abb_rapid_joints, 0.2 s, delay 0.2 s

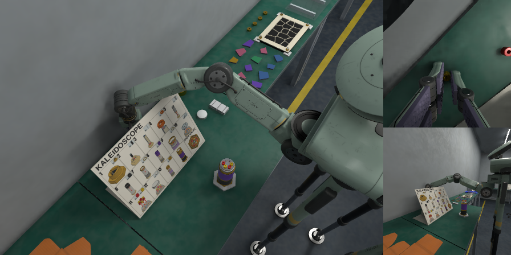R joints 0 117 -135 64 -48 69 -89, 840 231 23, 6 -6 -100, -71 -70 0, 10. Torso joints 618. Base. Camera 232 575 1088, 34 -40 -85, -80 -60 -3
MoveAbsJ [-0.4,116.7,-134.9,63.7,-48.2,68.6,-89.3], vmax, fine, tool0;
g_MoveTo 9.7;
Set_torso [617.6];
Set_base [0.0,0.0,0.0];

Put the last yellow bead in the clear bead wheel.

MoveAbsJ [-0.3,117.1,-134.6,63.7,-48.1,69.1,-89.4], vmax, fine, tool0;
g_MoveTo 8.2;
Set_base [-0.3,-0.1,0.0];
